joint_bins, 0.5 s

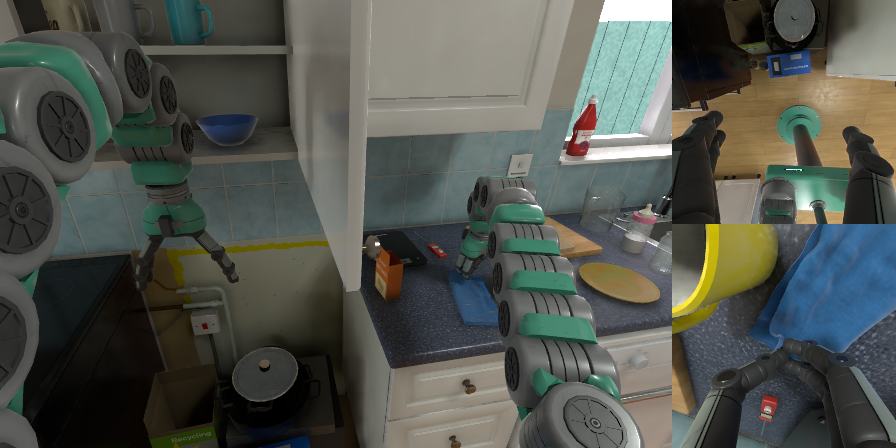R joints 21 24 -3 1 2 30 -135, 857 -448 933, 23 -6 -97, -48 86 -17, 0, tips 0 -4 142, 12 7 145, -12 5 144. L joints -1 6 1 15 -1 34 90, 559 214 1161, 0 0 -100, 0 -100 0, 126, tips 0 75 145, 12 -74 147, -12 -74 147. Camera 41 -6 1521, 89 -6 -46, -7 -100 0

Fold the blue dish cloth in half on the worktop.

129 128 128 128 127 126 128 57 128 103 136 128 149 134 128 149 133 128 128 128 128 128 128 128 255 128 128 128 128 128 128 128 128 128
